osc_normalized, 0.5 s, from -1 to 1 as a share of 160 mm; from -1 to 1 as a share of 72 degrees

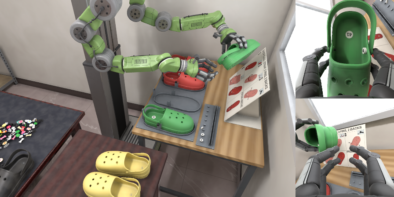R 550 -53 274, 89 37 -26, 29 -91 -29, 24, tips 18 -20 146, 18 20 147, -18 20 147, -18 -20 147. L 647 112 312, 58 -72 -37, -36 18 -92, 110, tips 19 75 143, 18 -51 151, -18 -42 148, -18 65 143. Base. Camera 571 -1011 898, -28 70 -66, 94 34 -3

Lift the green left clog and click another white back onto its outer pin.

[0.113, -0.564, -0.360, -0.012, -0.069, -0.010, 0.66, 0.000, 0.000, 0.000, 0.000, -0.009, 0.001, 0.000, -0.007, 0.000, 0.000, 0.008, 0.002, -0.164, 0.083, 0.080, 0.242, 0.310, -0.124, -0.51, 0.000, 0.000, 0.000, 0.000, 0.000, 0.000, 0.000, 0.000, 0.000, 0.000, 0.000, 0.000, 0.000, 0.000, 0.000]
